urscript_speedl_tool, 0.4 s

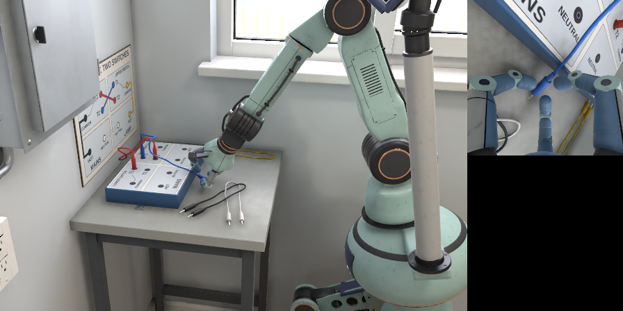R -79 640 1221, -45 80 39, 4 -42 91, 26, tips 0 -21 133, 18 11 133, -18 11 133. Base. Camera 1465, 1 43 90, 100 -1 0

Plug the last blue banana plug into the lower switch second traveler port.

speedl(in_tool([-0.004, -0.002, 0.016, -0.02, -0.02, 0.02]), a=5)
rq_move(207)
set_thumb([0.000, 0.000, 0.000])
set_index([0.000, 0.000, 0.000])
set_middle([0.000, 0.000, 0.000])
set_base([0.000, 0.000, 0.000])
